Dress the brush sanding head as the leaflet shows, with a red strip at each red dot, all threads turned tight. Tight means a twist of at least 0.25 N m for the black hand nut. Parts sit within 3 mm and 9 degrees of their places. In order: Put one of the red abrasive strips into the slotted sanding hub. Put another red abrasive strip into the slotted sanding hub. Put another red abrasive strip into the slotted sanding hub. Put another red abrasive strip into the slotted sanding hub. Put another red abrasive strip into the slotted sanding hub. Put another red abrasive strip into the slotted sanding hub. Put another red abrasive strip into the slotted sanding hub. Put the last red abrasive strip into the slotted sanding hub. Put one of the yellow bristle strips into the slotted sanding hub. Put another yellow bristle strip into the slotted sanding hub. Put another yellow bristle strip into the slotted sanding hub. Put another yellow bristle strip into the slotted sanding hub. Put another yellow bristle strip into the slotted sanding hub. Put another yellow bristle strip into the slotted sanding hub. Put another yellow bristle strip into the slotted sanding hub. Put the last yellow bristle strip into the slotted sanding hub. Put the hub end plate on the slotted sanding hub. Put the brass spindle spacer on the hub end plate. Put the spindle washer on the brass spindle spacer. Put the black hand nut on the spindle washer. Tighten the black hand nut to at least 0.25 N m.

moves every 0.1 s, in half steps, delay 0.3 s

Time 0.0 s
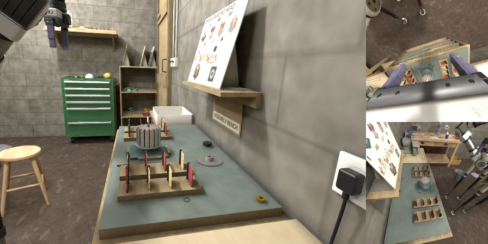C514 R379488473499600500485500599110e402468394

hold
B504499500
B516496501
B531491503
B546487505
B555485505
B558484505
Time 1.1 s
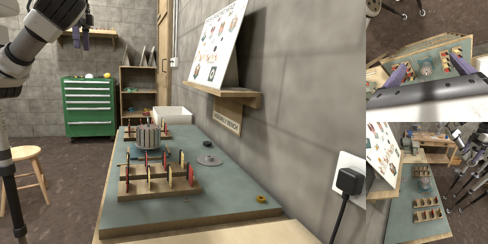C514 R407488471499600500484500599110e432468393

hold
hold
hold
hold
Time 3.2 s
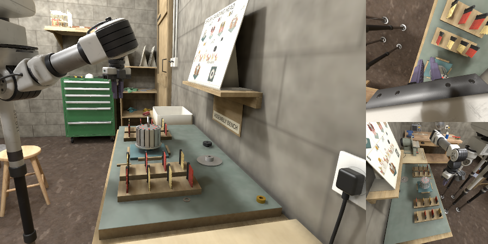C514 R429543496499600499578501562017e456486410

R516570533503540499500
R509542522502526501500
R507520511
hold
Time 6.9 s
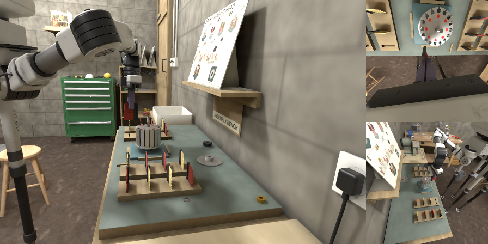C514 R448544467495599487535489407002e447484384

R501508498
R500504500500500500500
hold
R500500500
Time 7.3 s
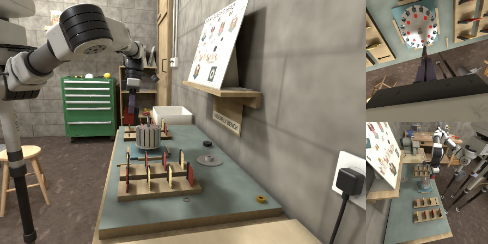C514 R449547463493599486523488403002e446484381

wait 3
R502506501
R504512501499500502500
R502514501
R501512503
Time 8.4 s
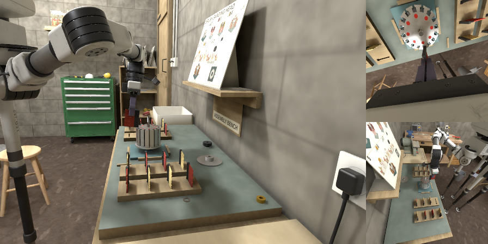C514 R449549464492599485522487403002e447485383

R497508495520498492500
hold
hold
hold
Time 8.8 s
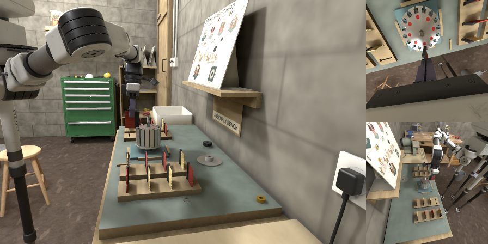C514 R449551463496600493522494403002e445486377

R498510499508500496500
R496520494515500494500
R496534494
R499544497
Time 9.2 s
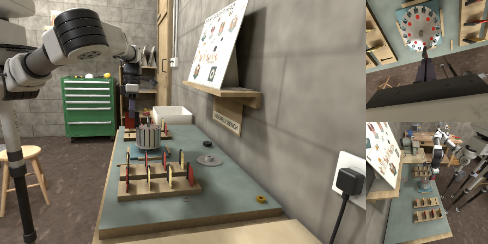C514 R449552463497600494522495403002e444487376

R498550499500500500500
R497550501
R497542501
R497532501
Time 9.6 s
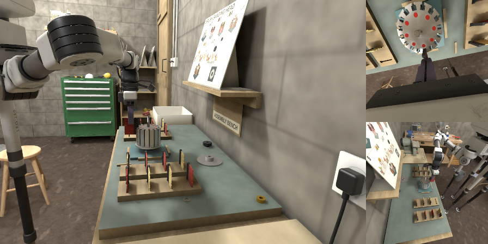C514 R449560463499600499522499402002e444491373

R498520499
R498512499500498500515
hold
hold
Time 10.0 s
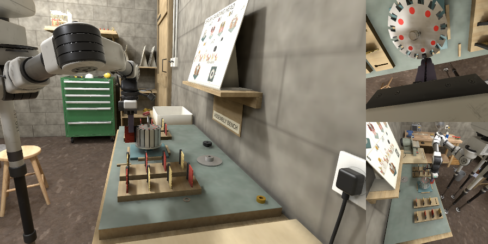C514 R449567463500600500522500402002e445494373

hold
hold
hold
R500498500
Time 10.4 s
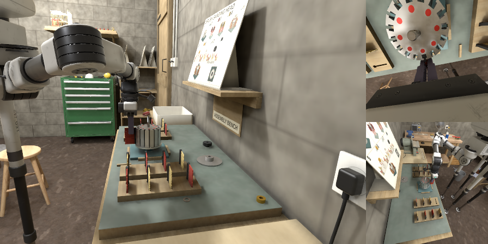C514 R449568462500600500523500403017e445495373

R500488500
R502474501
R504458506500496500500
R508450513500490500500
R518464534500474500500e518500529
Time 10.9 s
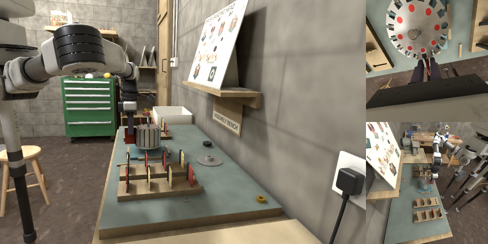C514 R449566462500600500523500403017e444494373

R530482556500456500500
R546496583500432500500
R556500603498416499500
R563502616498406499500
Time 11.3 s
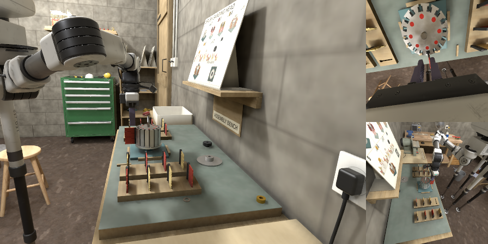C514 R451558467500600500534500406017e447493378

R564502618500404500500
R566504619501402498500
R564510616501404498500
R559530608501412498500
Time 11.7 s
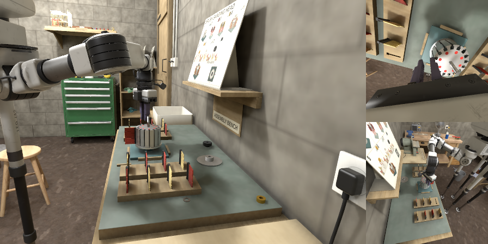C514 R463558488499600499581500441017e457498400

R549548592501424498500
R537550565501446498500
R524540542501466498500
R513522519503484499500
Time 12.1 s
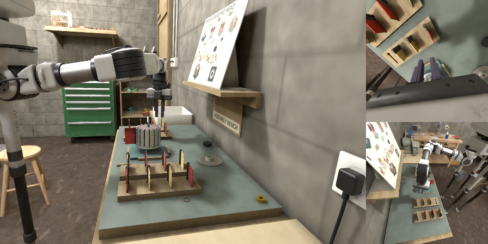C514 R475562510499600499600501500017e461504423

hold
hold
R500500500
hold
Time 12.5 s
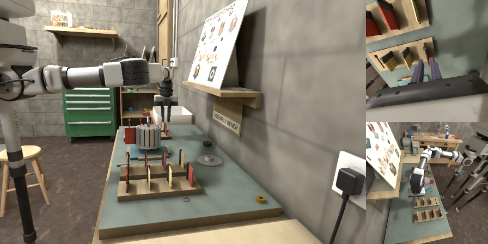C514 R479568517499600500598501522017e461508428

R499506502
R499514504500498500500
R497528503
R499538502
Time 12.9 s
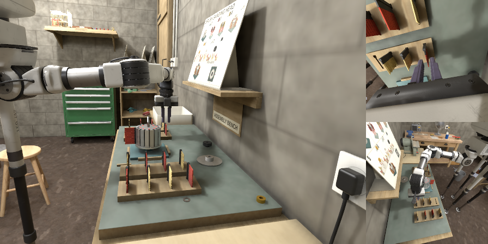C514 R479569517500600500598500522017e461508428

R500538500
R500528500
R500516500500500500483
hold
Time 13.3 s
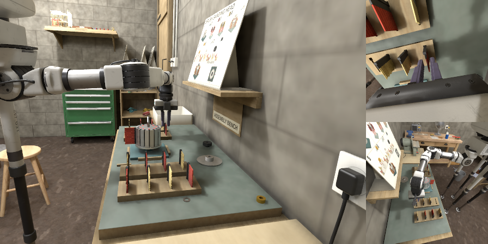C514 R479575518500600500597500523017e462511429

hold
hold
hold
hold
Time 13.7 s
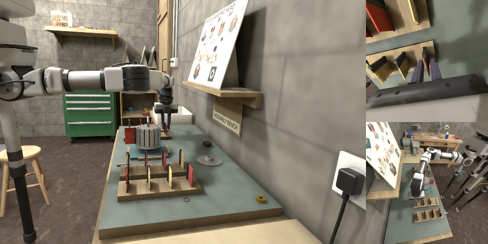C514 R479577518500600500597500523012e462512429

R500492500
R500480500
R500454494500496500500
R501424484498488499500
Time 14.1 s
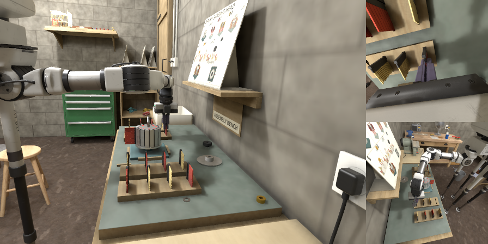C514 R479577518500600500597500523002e462512429

R504396463499468497500e498456468
R504382438497444495500
R507392410499420491500
R510414389497400489500
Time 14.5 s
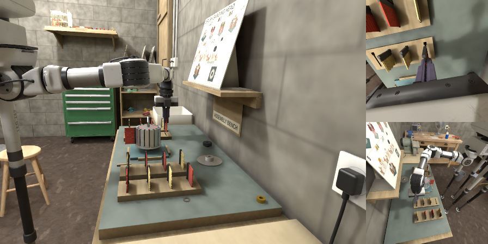C514 R479563515501600500595500532002e461506426

R511446379499388489500
R509474377501386490500
R508492382503392491500
R506500394504400493500
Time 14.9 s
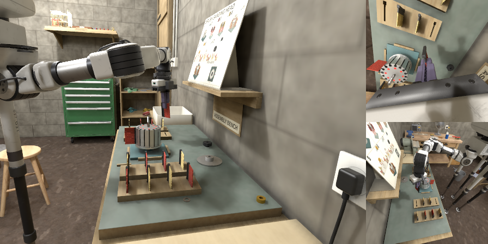C514 R481545494508600503556493583002e458498404

R504506417504420495500e469546410
R502516444503446497500
R502520469503470499500
R500516487
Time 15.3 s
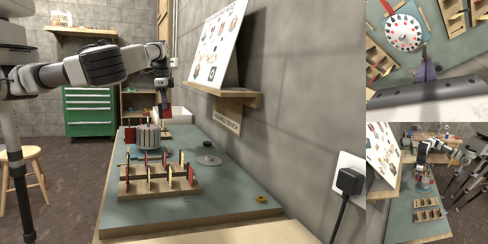C514 R482544473508599512491488599002e452505381

hold
R500504500
hold
hold
